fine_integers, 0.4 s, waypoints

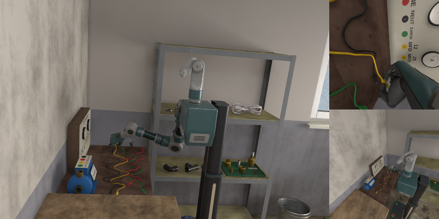R 487 -484 53, 7 -67 -74, 96 25 -13, 2, tips 17 34 106, 18 57 109, 6 45 62, -10 43 56, -22 42 51. Base. Camera 414 1512 851, -13 -96 -24, -99 11 8
48656,-48385,5272,15139,20495,-7220,231,1749,3382,10648,1845,5696,10857,646,4529,6242,-1000,4330,5560,-2186,4178,5106,0,0,0

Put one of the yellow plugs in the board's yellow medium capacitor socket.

52527,-48625,6998,9766,22463,-8675,0,1851,4541,10088,2090,4544,10201,649,4532,6233,-1033,4276,5567,-2147,4177,5105,-2,1,0
